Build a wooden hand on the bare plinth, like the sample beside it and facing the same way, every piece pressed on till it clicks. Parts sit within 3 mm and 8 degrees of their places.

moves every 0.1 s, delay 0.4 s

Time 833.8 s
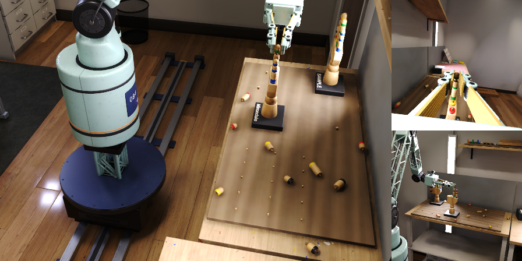C539 R559658540479513403402500521014e515546621

R500503500
hold
hold
R500503500
hold
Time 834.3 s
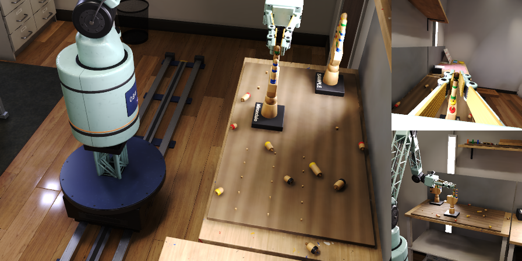C539 R559659540479513403402500521014e516547621

hold
hold
R500500500500500500500
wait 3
R500500500500500500511
hold
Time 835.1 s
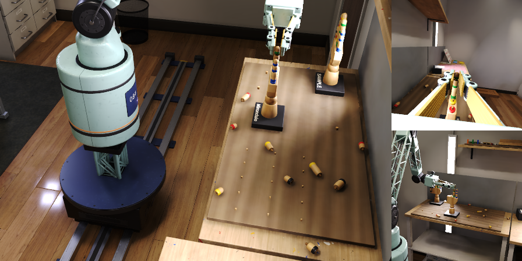C539 R559659540479512403402500521014e516547621

hold
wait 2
R500491500496501501500
R499480500490501502500
R494480502490501502500
R486487503493500501500
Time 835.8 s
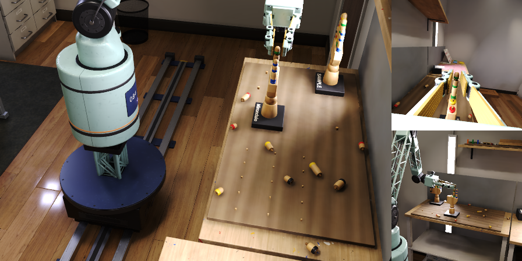C539 R559659540479512403402500521026e516547621

R487495503
R494501501
R500505500
R500505500
R500506500
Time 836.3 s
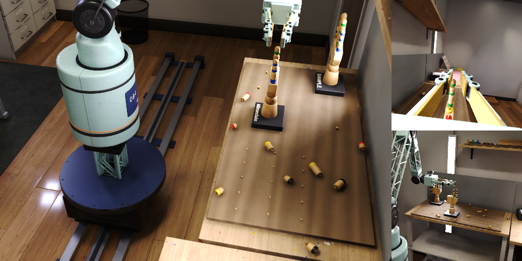C539 R556653541478502402402500522026e517548622

R500507500
R501508500
R500507500
hold
hold
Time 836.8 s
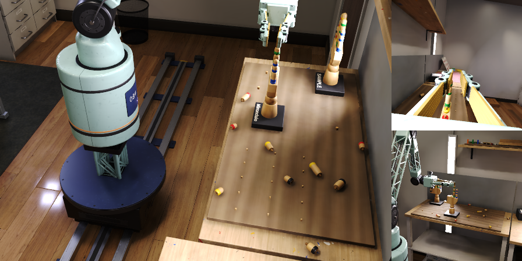C539 R554653541478500402402501522026e518549622

R501503500
R501498500
R500497500
hold
hold
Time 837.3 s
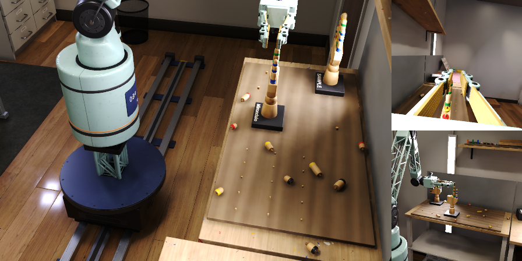C539 R554654541478499402402501522026e520550622

R504496510501500500507
R510494519503499501500
R523502519510497504500
R535516508519495506500
R543529495528492507500
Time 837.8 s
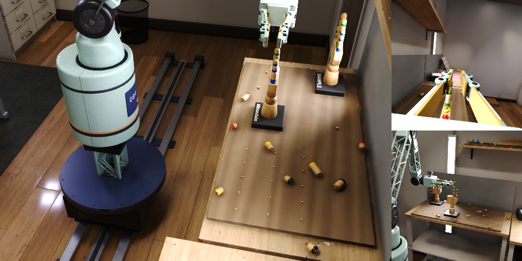C539 R554654541478501402402500522026e518548623

R543537484534490507500
R533540470535490506500
R522541461535491504500
R512537454532493502500
R506532452529494501500
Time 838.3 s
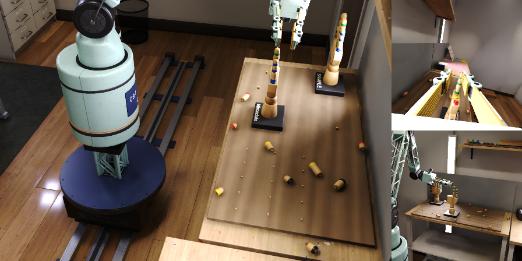C539 R568659547482522404402488515033e513544624

R504531450526495501500
R503530448525496500500
R505530446524496499500
R506530444523496498500
R509530445523496497500
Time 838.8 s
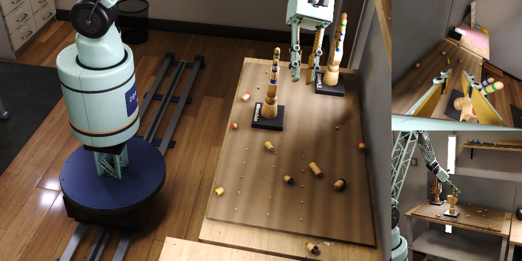C539 R578678527486568428403476496033e505539603

R509531445523496496500
R509531446522496494500
R509529450521496493500
R508525457519496493500
R506519468514497494500
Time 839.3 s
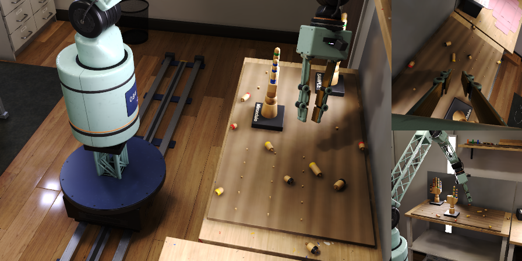C539 R581694500488592462404480481033e505546573

R504513479509498495500
R502507490504498496500
hold
hold
hold
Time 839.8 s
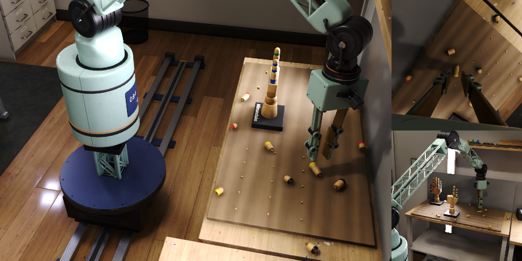C539 R585707477497600497404496471033e507564543

hold
R500501500
R500511500
R500521499
R501526499
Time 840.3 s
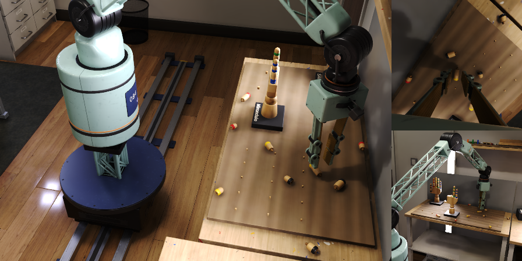C539 R585709474500600500405500469033e506566540

R500522500
R500513501
hold
R500499500
hold
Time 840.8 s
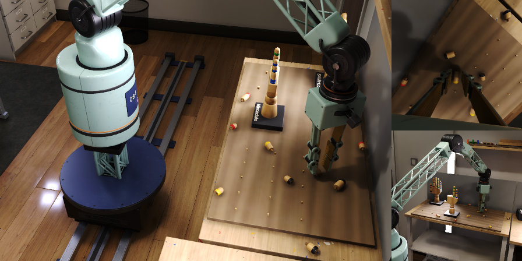C539 R585716474500600500405500470033e508569538

hold
hold
R500500500500500500467
hold
hold
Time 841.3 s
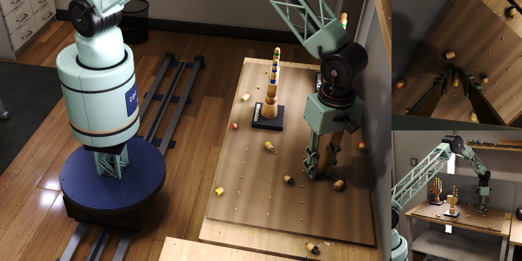C539 R585719474500600500405500470033e509570537

hold
hold
hold
hold
hold
R500488500
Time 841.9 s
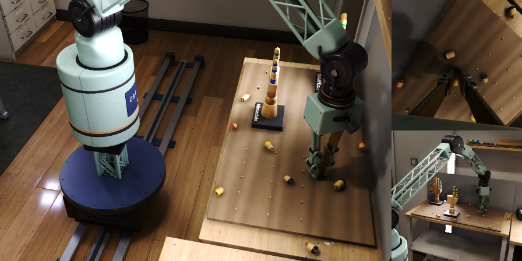C539 R585719474500600500405500470017e509570537

R499476501499501501500
R498467509496502502500
R497470518492503504500
R495472530485505507500
R493474538480507508500
R492475544477507508500
R492474546476506507500
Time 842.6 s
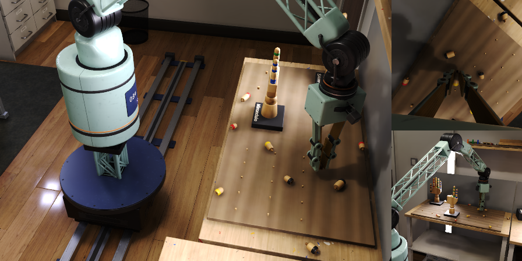C539 R585711475500600498404499471017e506566541

R492475546476506506500
R492475546476506505500
R492475546475507504500
R491474548474507502500
R491473549473506501500
